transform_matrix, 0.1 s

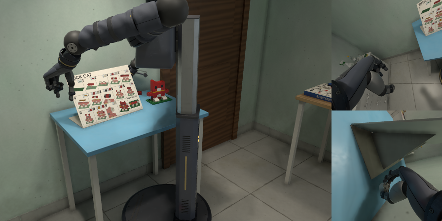R 380 -482 49, 37 -8 -93, 22 98 0, 25, tips 15 27 124, 24 66 125, 7 68 126, -10 41 57, -22 41 52. L 291 449 374, 0 0 -100, -94 34 0, 31, tips 15 -15 124, 15 -78 125, 6 -43 74, -10 -40 66, -21 -40 59. Base. Camera -213 1351 722, 14 -91 -39, -99 -15 -1
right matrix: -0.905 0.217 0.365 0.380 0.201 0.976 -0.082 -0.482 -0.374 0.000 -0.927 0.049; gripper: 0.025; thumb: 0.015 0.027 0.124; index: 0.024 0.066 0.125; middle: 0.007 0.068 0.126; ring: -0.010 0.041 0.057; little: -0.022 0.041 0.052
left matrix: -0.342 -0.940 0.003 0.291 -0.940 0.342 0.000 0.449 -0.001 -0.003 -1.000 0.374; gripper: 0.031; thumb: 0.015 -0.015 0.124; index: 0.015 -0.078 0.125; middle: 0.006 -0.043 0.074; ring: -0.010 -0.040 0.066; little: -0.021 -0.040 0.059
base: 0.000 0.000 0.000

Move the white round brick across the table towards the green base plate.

right matrix: -0.923 0.243 0.299 0.346 0.231 0.970 -0.073 -0.512 -0.308 0.001 -0.951 0.045; gripper: 0.011; thumb: 0.016 0.039 0.121; index: 0.023 0.061 0.124; middle: 0.006 0.061 0.123; ring: -0.011 0.042 0.056; little: -0.021 0.041 0.052
left matrix: -0.342 -0.940 0.002 0.291 -0.940 0.342 0.000 0.449 -0.001 -0.002 -1.000 0.374
